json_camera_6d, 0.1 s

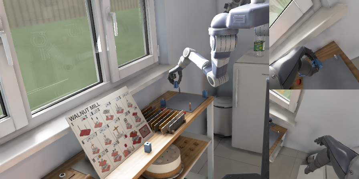R 607 -413 1848, 10 94 33, -65 -19 74, 96, tips 15 -12 123, 21 106 124, 4 106 125, -13 107 122, -28 104 102. L 285 -50 1830, 10 94 33, 86 8 -50, 21, tips 16 -29 124, 23 -65 125, 6 -64 125, -10 -42 56, -22 -41 51. Base. Camera 706, -10 -94 -33
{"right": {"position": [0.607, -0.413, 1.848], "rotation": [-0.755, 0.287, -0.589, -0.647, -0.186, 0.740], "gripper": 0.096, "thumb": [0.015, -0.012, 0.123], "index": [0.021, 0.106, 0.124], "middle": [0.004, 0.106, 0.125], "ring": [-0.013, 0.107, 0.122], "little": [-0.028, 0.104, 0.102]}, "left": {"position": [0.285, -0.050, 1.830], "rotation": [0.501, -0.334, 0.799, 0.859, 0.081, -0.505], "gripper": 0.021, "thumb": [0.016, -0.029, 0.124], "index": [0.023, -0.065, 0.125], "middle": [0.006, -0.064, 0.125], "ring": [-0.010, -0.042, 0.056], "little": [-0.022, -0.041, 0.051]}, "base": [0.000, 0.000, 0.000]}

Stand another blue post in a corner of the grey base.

{"right": {"position": [0.607, -0.413, 1.848], "rotation": [-0.755, 0.288, -0.589, -0.647, -0.186, 0.739], "gripper": 0.096, "thumb": [0.015, -0.012, 0.123], "index": [0.021, 0.106, 0.124], "middle": [0.004, 0.106, 0.125], "ring": [-0.013, 0.107, 0.122], "little": [-0.028, 0.104, 0.102]}, "left": {"position": [0.304, -0.058, 1.873], "rotation": [0.545, -0.333, 0.770, 0.833, 0.104, -0.544], "gripper": 0.007, "thumb": [0.016, -0.041, 0.121], "index": [0.023, -0.059, 0.123], "middle": [0.006, -0.058, 0.123], "ring": [-0.010, -0.042, 0.056], "little": [-0.021, -0.041, 0.052]}, "base": [0.000, 0.000, 0.000]}
